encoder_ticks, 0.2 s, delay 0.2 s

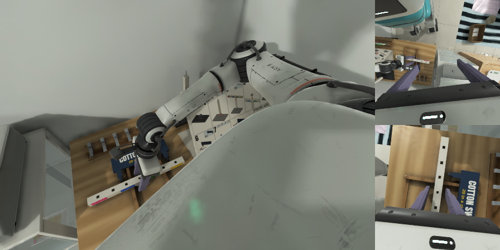R joints 76 44 -107 114 -113 51 6, 394 -90 22, 11 32 -94, 94 -33 0, 52. L joints 153 39 -112 104 140 -100 60, 329 174 462, 0 0 -100, 0 100 0, 128. Torso joints 389. Base. Head -46 50. Camera 124 -55 574, 45 -46 -76, -72 -70 0
2912,2544,835,3350,759,2631,2118,52,3785,2494,779,3236,3641,912,2734,128,389,0,0,2048,1528,2613

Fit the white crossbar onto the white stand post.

2912,2545,835,3350,760,2631,2115,0,3784,2494,779,3236,3641,912,2734,128,389,0,0,2048,1529,2613
